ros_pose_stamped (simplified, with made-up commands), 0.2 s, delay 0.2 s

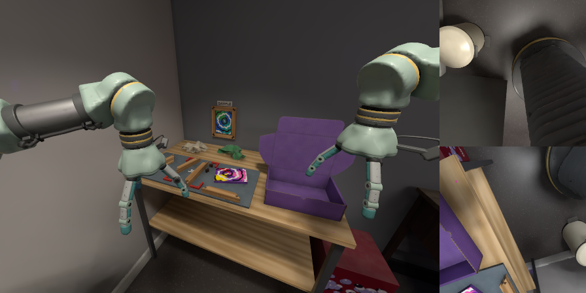R 311 -399 297, 1 0 -100, 0 100 0, 142, tips 0 -82 147, 71 41 147, -71 41 147. L 443 52 254, 1 0 -100, 0 -100 0, 142, tips 0 82 147, 71 -41 147, -71 -41 147. Base. Head -16 24. Camera 105 -25 531, 88 -26 -41, -28 -96 0
right_pose: {position: {x: 0.3111, y: -0.3989, z: 0.2971}, orientation: {x: 0.001, y: 1.000, z: -0.001, w: 0.004}}
right_gripper: {position: 0.1421}
right_thumb: {thumb_x: 0.0000, thumb_y: -0.0818, thumb_z: 0.1467}
right_index: {index_x: 0.0707, index_y: 0.0408, index_z: 0.1467}
right_middle: {middle_x: -0.0707, middle_y: 0.0408, middle_z: 0.1467}
left_pose: {position: {x: 0.4435, y: 0.0521, z: 0.2542}, orientation: {x: 1.000, y: 0.000, z: 0.003, w: 0.002}}
left_gripper: {position: 0.1421}
left_thumb: {thumb_x: 0.0000, thumb_y: 0.0820, thumb_z: 0.1466}
left_index: {index_x: 0.0711, index_y: -0.0410, index_z: 0.1465}
left_middle: {middle_x: -0.0711, middle_y: -0.0410, middle_z: 0.1465}
base: {forward: 0.0000, left: 0.0000, turn_left: 0.000}
head: {pan: -0.285, tilt: 0.420}

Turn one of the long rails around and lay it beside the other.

right_pose: {position: {x: 0.3197, y: -0.4039, z: 0.2920}, orientation: {x: 0.001, y: 1.000, z: 0.001, w: 0.000}}
left_pose: {position: {x: 0.4516, y: 0.0471, z: 0.2502}, orientation: {x: 1.000, y: 0.000, z: -0.001, w: -0.001}}
base: {forward: 0.0607, left: 0.0038, turn_left: -0.097}
